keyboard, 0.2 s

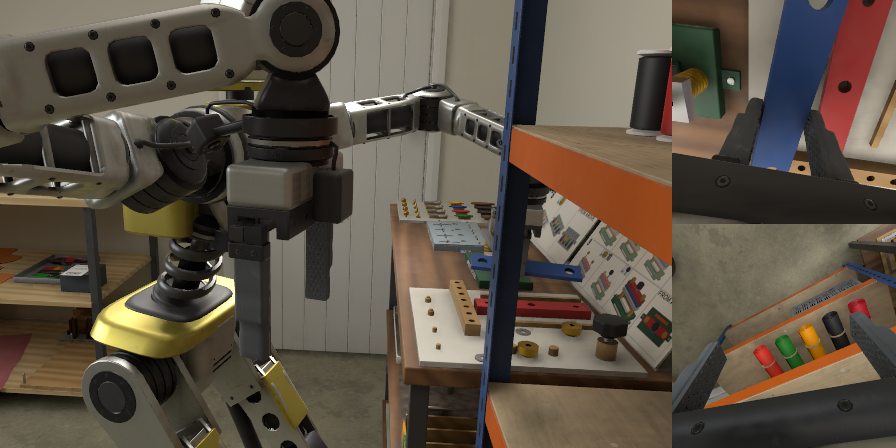R -32 178 432, 0 100 0, 33 0 94, 110. L 333 318 1005, 0 99 10, -20 10 -97, 38. Base. Camera 399, 0 24 97, 100 -2 0

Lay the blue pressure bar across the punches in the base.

L> r38 w15 k1 e13 j3 x38
